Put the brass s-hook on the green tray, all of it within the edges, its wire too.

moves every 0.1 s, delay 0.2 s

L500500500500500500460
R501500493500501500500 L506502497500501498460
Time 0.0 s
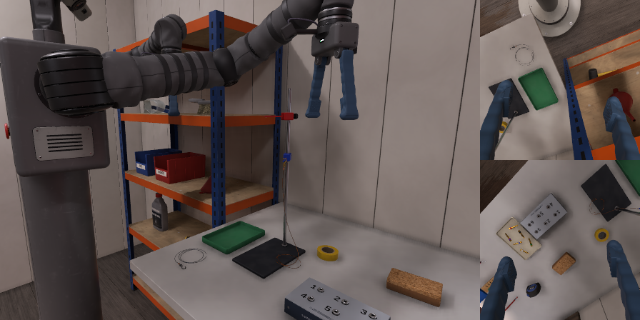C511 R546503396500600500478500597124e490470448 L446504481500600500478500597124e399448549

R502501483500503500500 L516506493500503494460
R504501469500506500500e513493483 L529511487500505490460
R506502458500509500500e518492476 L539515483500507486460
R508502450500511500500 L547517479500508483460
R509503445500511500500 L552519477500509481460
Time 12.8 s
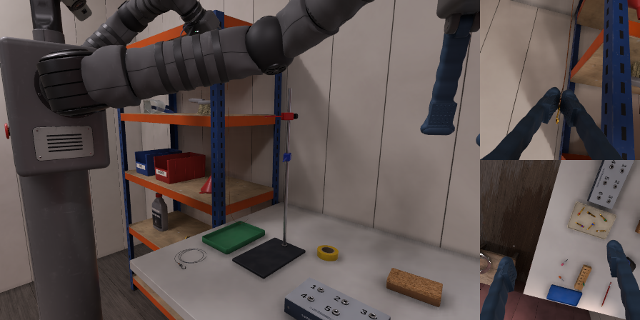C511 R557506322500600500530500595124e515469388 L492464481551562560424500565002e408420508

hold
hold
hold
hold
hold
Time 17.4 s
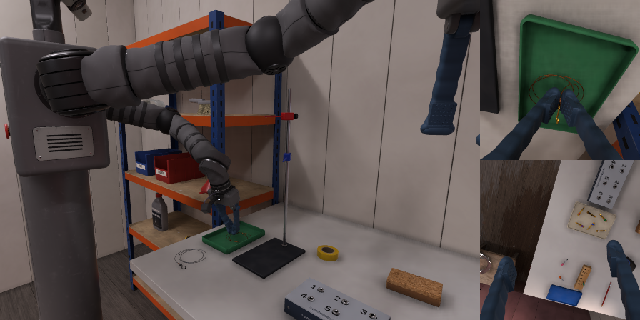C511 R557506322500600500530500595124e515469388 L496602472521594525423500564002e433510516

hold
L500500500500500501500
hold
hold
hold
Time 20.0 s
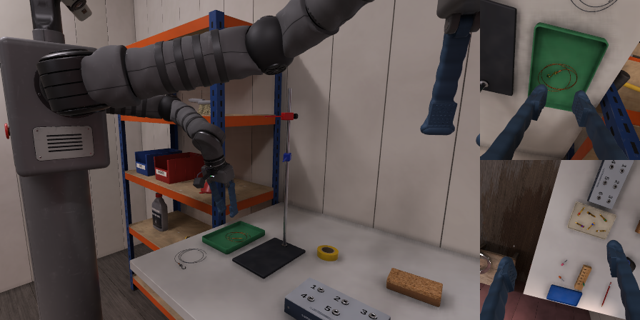C511 R557506322500600500530500595124e515469388 L491582467520595523424500565036e434497519

hold
hold
hold
hold
hold
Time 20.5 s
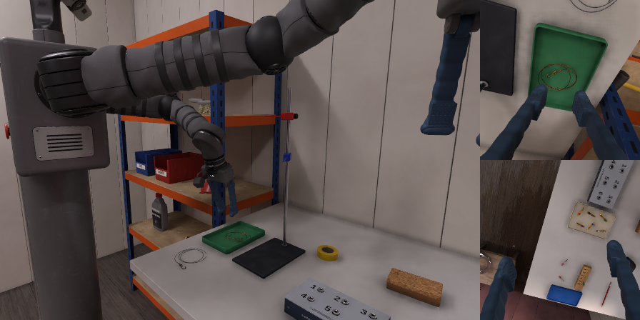C511 R557506322500600500530500595124e515469388 L491582467520595524424500565036e434497519

hold
hold
hold
hold
hold
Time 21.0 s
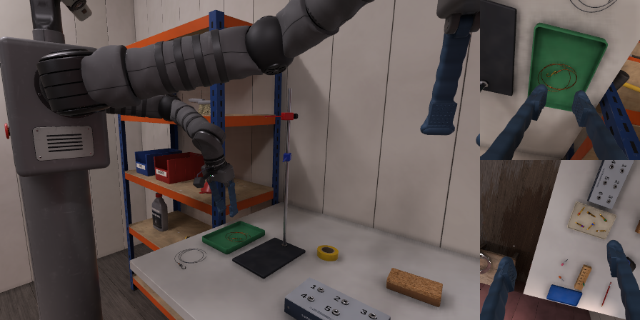C511 R557506322500600500530500595124e515469388 L491582467520595524424500565036e434497519

hold
hold
hold
hold
hold
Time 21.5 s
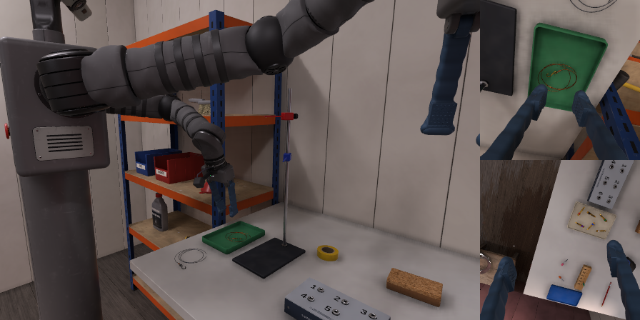C511 R557506322500600500530500595124e515469388 L491582467520595524424500565036e434497519

done
